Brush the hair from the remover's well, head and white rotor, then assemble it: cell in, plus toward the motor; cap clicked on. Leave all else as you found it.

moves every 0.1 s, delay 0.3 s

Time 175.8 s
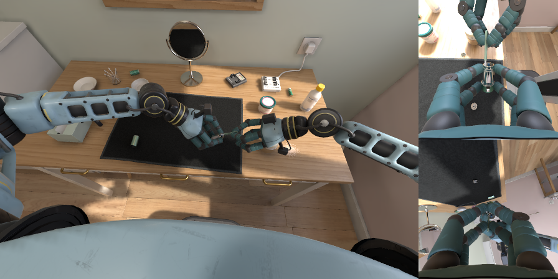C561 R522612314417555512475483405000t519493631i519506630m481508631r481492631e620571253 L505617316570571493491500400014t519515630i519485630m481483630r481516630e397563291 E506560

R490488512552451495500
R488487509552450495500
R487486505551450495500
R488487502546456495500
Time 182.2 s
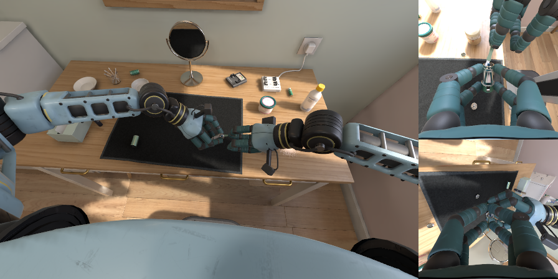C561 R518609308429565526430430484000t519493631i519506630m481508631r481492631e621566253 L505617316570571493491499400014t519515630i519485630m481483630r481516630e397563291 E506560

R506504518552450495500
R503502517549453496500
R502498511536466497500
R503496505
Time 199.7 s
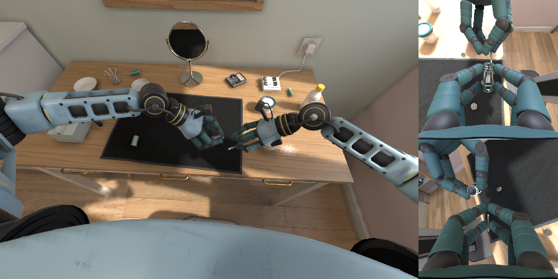C561 R523618315423564504544548576000t519493631i519506630m481508631r481492631e615581255 L505617316570571493491500400014t519515630i519485630m481483630r481516630e397563291 E506560

R505484504460530500500
R505484503460530500500
R505483503461529500500
R505484503461529500500e502489507
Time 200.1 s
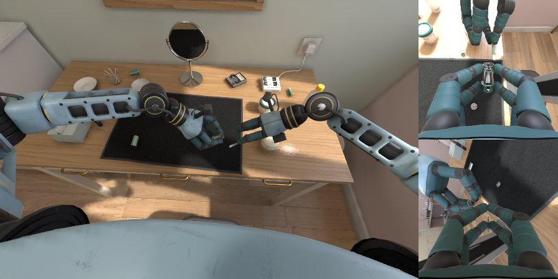C561 R525613317423564501561574528000t519493631i519506630m481508631r481492631e615578256 L505617316570571493491500400014t519515630i519485630m481483630r481516630e397563291 E506560

R504485503460529499500
R502489503462528499500
R497496503472521499500
R491503502483513500500
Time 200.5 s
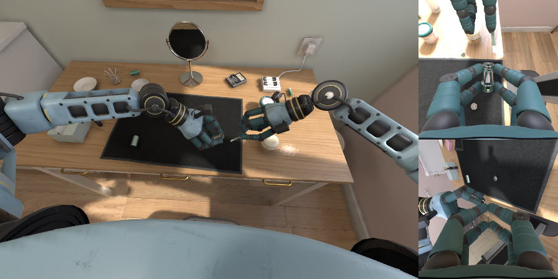C561 R526608318423564498563575479000t519493631i519506630m481508631r481492631e616576258 L505617316570571493491500400014t519515630i519485630m481483630r481516630e397563291 E506560

R489507501
R490507500
hold
R497502499
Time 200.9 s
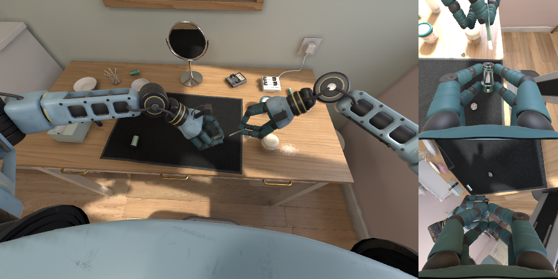C561 R526606319423563496552560439000t519493631i519506630m481508631r481492631e615574260 L505617316570571493491500400014t519515630i519485630m481483630r481516630e397563291 E506560

hold
hold
hold
R499500500
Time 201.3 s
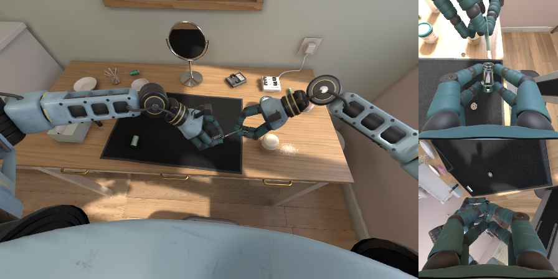C561 R524608319423563496551558437000t519493631i519506630m481508631r481492631e614575262 L505617316570571493491500400014t519515630i519485630m481483630r481516630e397563291 E506560

R499501500501499500500
R498503500
R497503500
R496503500
R496503500
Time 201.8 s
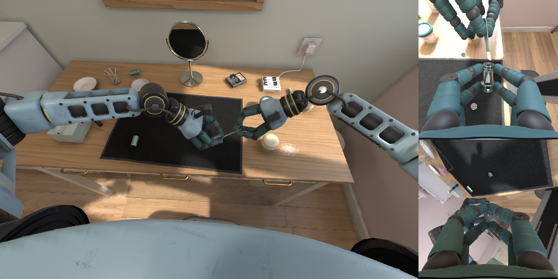C561 R523609320422563496551559437000t519493631i519506630m481508631r481492631e614576262 L505617316570571493491500400014t519515630i519485630m481483630r481516630e397563291 E506560

R497503499
R498502499
hold
R499500499
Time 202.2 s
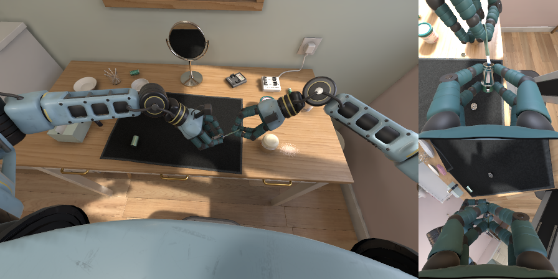C561 R522610320423563496551559438000t519493631i519506630m481508631r481492631e613576263 L505617316570571493491500400014t519515630i519485630m481483630r481516630e397563291 E506560

hold
hold
R498500499
R497501499500501500500
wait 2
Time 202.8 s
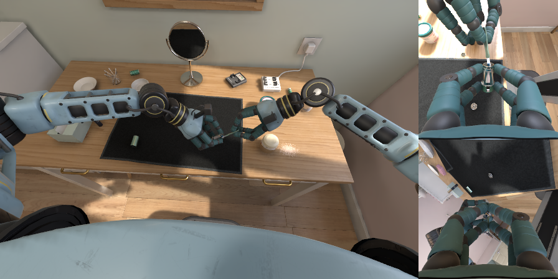C561 R522610320423563496551559438000t519493631i519506630m481508631r481492631e613577263 L505617316570571493491500400014t519515630i519485630m481483630r481516630e397563291 E506560

hold
hold
R500501498
R500501498500499499500
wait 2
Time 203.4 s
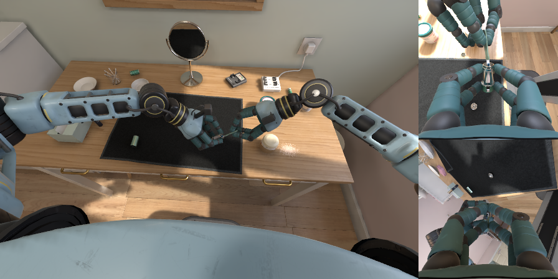C561 R521611320422563496551559437000t519493631i519506630m481508631r481492631e613577263 L505617316570571493491500400014t519515630i519485630m481483630r481516630e397563291 E506560

R499500499500500500500
hold
hold
hold
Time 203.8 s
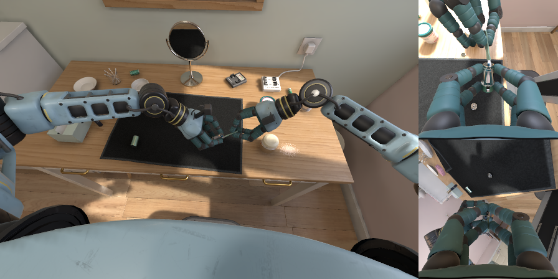C561 R521611320423564496552558437000t519493631i519506630m481508631r481492631e612577263 L505617316570571493491500400014t519515630i519485630m481483630r481516630e397563291 E506560

hold
R499499500503498500500
R496496504517484499500
R493491507534467497500
R489488508546455495500
R487486505551450495500
R486485501553448495500
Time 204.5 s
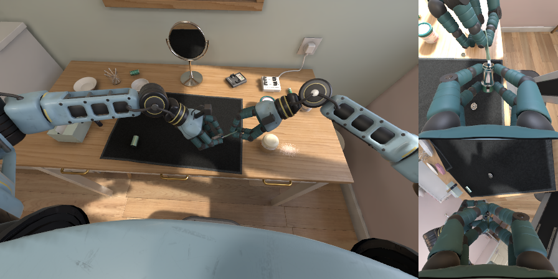C561 R521611320423564495554561443000t519493631i519506630m481508631r481492631e612577264 L505617316570571493491500400014t519515630i519485630m481483630r481516630e397563291 E506560

R486485497553448495500
R488487495547454495500
R491490494537465496500
R496496497514486499500
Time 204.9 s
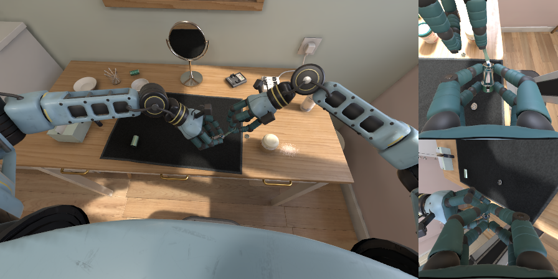C561 R517607322430572493570570517000t519493631i519506630m481508631r481492631e607577270 L505617316570571493491500400014t519515630i519485630m481483630r481516630e397563291 E506560

R502502500491509501500
R508508504469530503500
R512511504456543505500
R514513501450549505500
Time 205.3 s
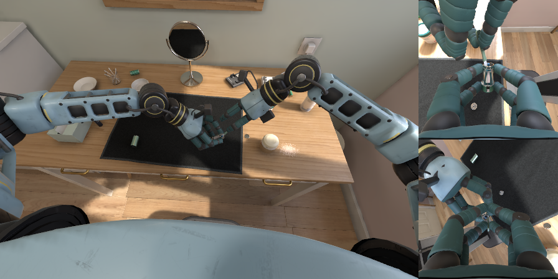C561 R514604321436577497554547570000t519493631i519506630m481508631r481492631e606576273 L505617316570571493491500400014t519515630i519485630m481483630r481516630e397563291 E506560

R514514497448552505500
R513513493447552505500e515501480
R512512489447552506500e517498477
R510511486447552506500
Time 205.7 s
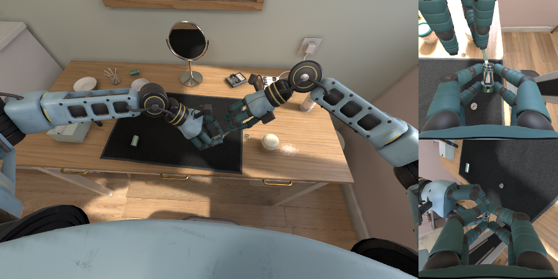C561 R518607322430571493570571509000t519493631i519506630m481508631r481492631e608577269 L505617316570571493491499400014t519515630i519485630m481483630r481516630e397563291 E506560

R508509483446552505500
R504506481446552505500
R501503479446552506500
R498500479447552506500
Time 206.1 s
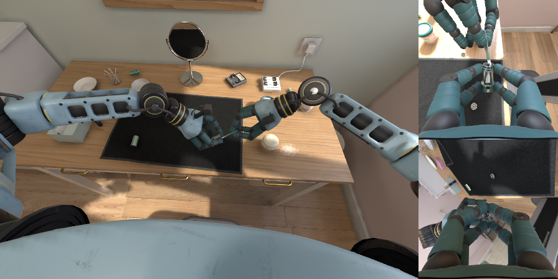C561 R521611320422563496552559438000t519493631i519506630m481508631r481492631e612577263 L505617316570571493491500400014t519515630i519485630m481483630r481516630e397563291 E506560

R496498481452547505500
R498499493481519502500
R501501505514486499500
R502501515539461496500
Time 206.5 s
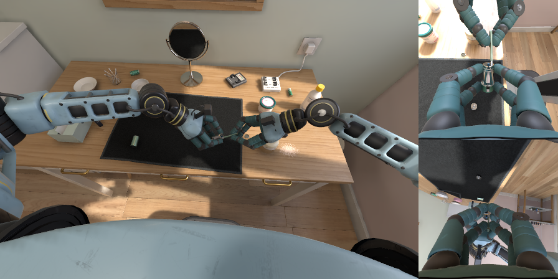C561 R522613314419559507497507400000t519493631i519506630m481508631r481492631e618574254 L505617316570571493491500400014t519515630i519485630m481483630r481515630e397563291 E506560

R501499518549451495500
R498496518553448495500
R496493517554448495500
R493490515554448494500
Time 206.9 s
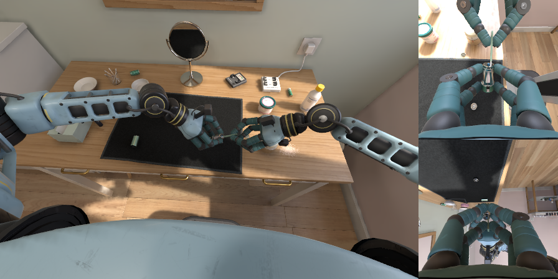C561 R522613314419559507495506400000t519493631i519506630m481508631r481492631e618574254 L505617316570571493491500400014t519515630i519485630m481483630r481515630e397563292 E506560

R490489513554448494500
R488487510554448494500
R487486506554448495500
R486485501554448494500
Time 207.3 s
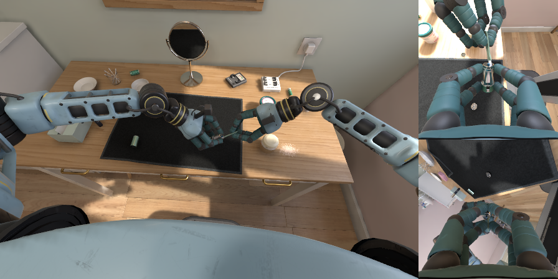C561 R521611320423564495555562444000t519493631i519506630m481508631r481492631e611578265 L505617316570571493491500400014t519515630i519485630m481483630r481515630e397563291 E506560

R486485497552449494500
R488487494546454495500
R491491494536464496500
R497497497514486499500
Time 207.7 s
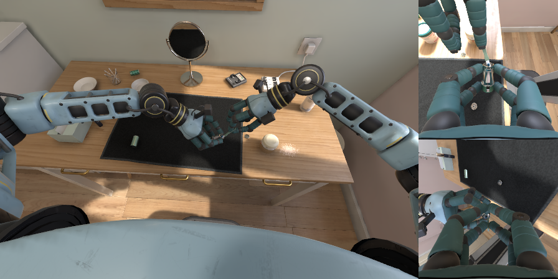C561 R517607322430571493570570517000t519493631i519506630m481508631r481492631e607577270 L505617316570571493491500400014t519515630i519485630m481483630r481515630e397563291 E506560

R502502501491509501500e502498500
R508507503470530504500
R512511504457543505500
R514513501450549505500
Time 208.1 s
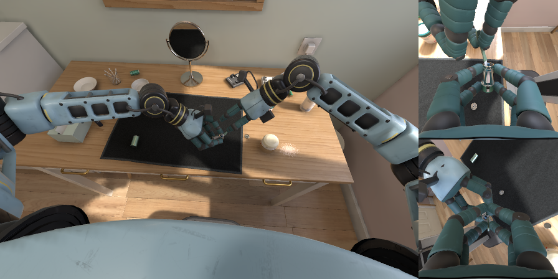C561 R514604321437577497553546571000t519493631i519506630m481508631r481492631e605576273 L505617316570571493491500400014t519515630i519485630m481483630r481515630e397563291 E506560

R514514497447551505500
R513513493447552505500
R512513489447552505500
R510510486447553505500
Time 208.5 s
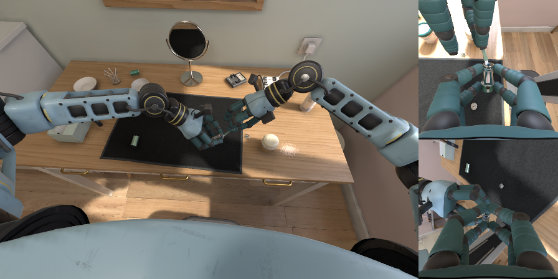C561 R517607322431572493570569520000t519493631i519506630m481508631r481492631e607576270 L505617316570571493491499400014t519515630i519485630m481483630r481515630e397563291 E506560

R507509483446552506500
R504506481446552506500
R501504479446552506500
R498500479447552505500
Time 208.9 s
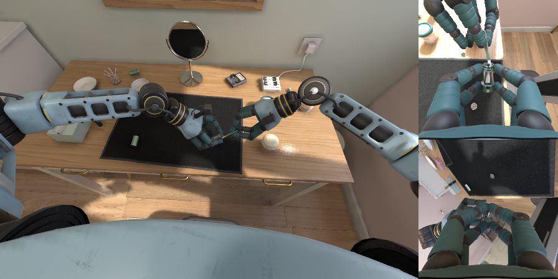C561 R521611320423563496552559438000t519493631i519506630m481508631r481492631e612577263 L505617316570571493491500400014t519515630i519485630m481483630r481515630e397563291 E506560

R496497481452547505500
R498498492481518502500
R501501505514486499500
R502501515539461496500
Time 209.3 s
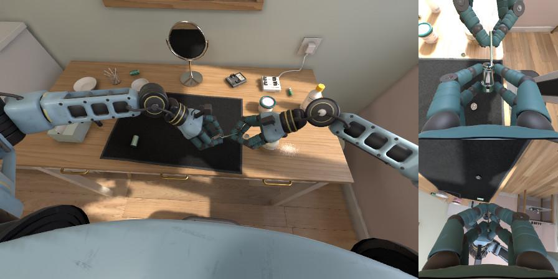C561 R522612314419559507497507400000t519493631i519506630m481508631r481492631e618574254 L505617316570571493491500400014t519515630i519485630m481483630r481515630e397563291 E506560

R501500518549451495500
R498496519552448495500
R496493517554448495500e482506528
R493490515554448495500
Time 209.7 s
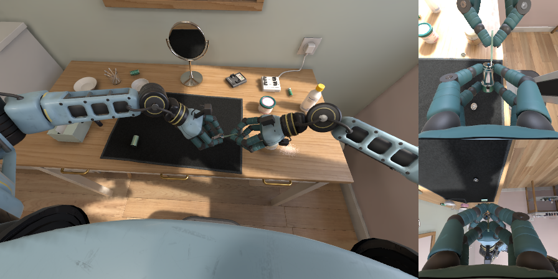C561 R522612315419559506503513401000t519493631i519506630m481508631r481492631e617575256 L505617316570571493491500400014t519515630i519485630m481483630r481515630e397563292 E506560

R490489513554448495500
R488487509554448494500
R487486506554448494500
R486485501554448494500
